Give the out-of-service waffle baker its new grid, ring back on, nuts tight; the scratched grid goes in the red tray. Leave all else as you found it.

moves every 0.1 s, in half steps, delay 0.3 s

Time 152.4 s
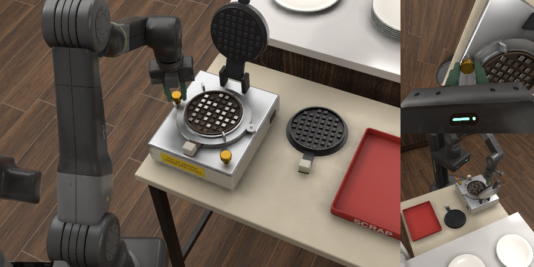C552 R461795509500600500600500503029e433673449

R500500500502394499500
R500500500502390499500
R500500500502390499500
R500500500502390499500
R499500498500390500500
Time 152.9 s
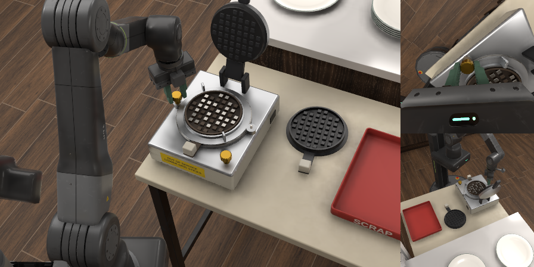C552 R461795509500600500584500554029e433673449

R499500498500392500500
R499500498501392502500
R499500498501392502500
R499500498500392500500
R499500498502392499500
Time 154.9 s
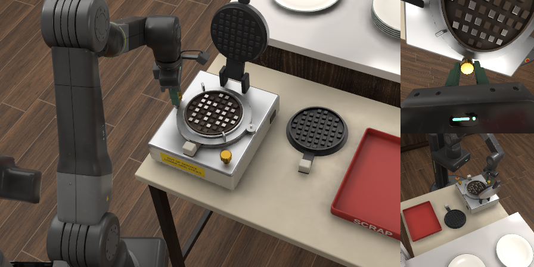C552 R461795509500600500514500401029e432673448

R502500499500400500500
R502500499500438500500
hold
hold
hold
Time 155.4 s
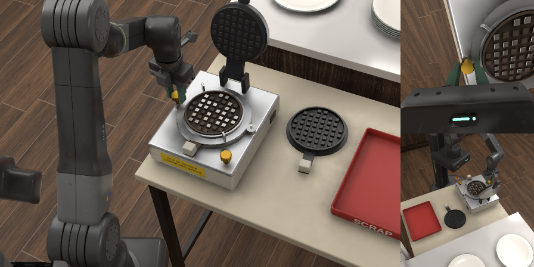C552 R461795509500600500589500455039e432673448

hold
hold
R499498498500546500500
R499498498500592500500
R499498498500606500500
R499498498500608500500
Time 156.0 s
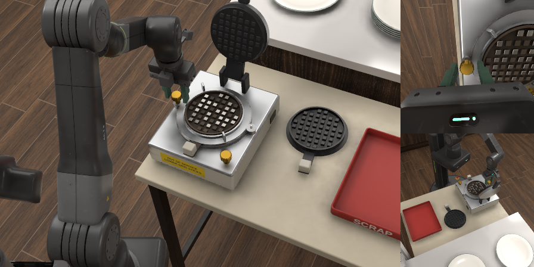C552 R461795509500600500584500446042e432673449

R499498498500608500500
R499498498500608500500
R499500498500608500500
R499500498500608500500
R499498498500608500500
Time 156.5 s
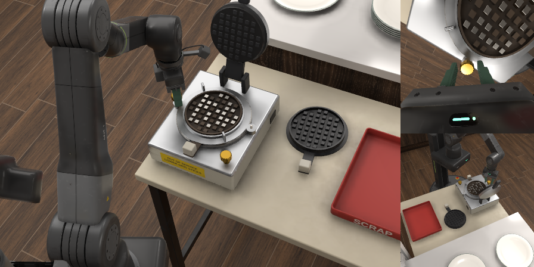C552 R461795509500600500497500400042e433673448

R499498498500608500500
R499498498500608500500
R499500498500608500500
R499500498500608500500
R499498498500608500500
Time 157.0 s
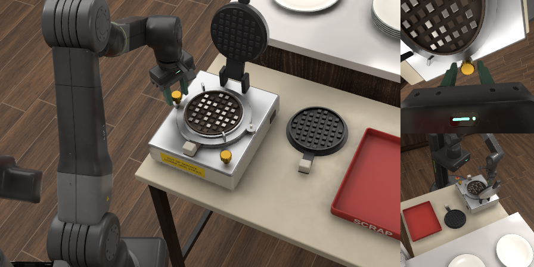C552 R461795509500600500412500452042e433673448

R497498499500608500500
R497498499500608500500
R499500498500608500500
R499498498500608500500
R499498498500608500500
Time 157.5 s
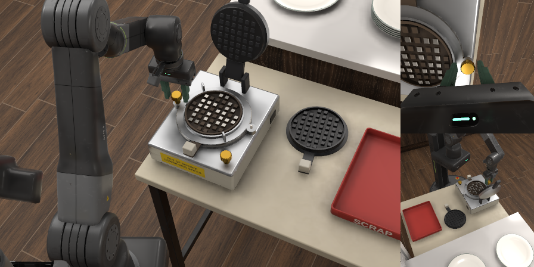C552 R461795509500600500410500543042e432673448

R499498498500608500500
R499500498500608500500
R500500500500608500500
R500498500500608500500
R499498498500608500500
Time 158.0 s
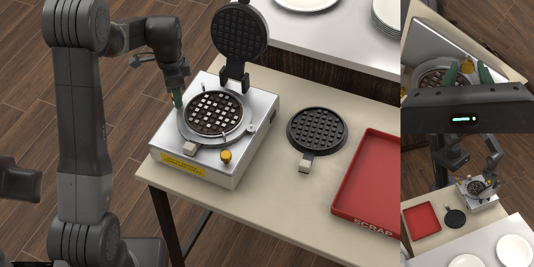C552 R461795509500600500491500600042e432673448

R499498498502608499500
R499498498502608499473
R499498498500608500500
R499500498500600500500
R499500498500562500500
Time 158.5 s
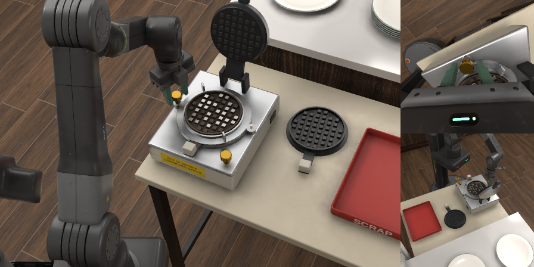C552 R461795509500600500587500549042e433673448

hold
hold
R499498498500500500500
hold
R499498498500500500468
